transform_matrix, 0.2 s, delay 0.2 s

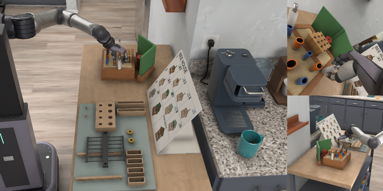R 85 -603 945, -2 -1 -100, -3 -100 1, 26, tips 12 20 105, 18 58 105, 3 59 106, -10 59 103. Base. Camera -1289 -403 1897, 74 -19 -65, -19 -98 6
matrix: 0.999 -0.033 -0.019 0.085 -0.033 -0.999 -0.006 -0.603 -0.019 0.007 -1.000 0.945; gripper: 0.026; thumb: 0.012 0.020 0.105; index: 0.018 0.058 0.105; middle: 0.003 0.059 0.106; ring: -0.010 0.059 0.103
base: 0.000 0.000 0.000

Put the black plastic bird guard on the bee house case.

matrix: 0.999 -0.033 -0.019 0.085 -0.033 -0.999 -0.007 -0.603 -0.018 0.007 -1.000 0.992; index: 0.018 0.059 0.105
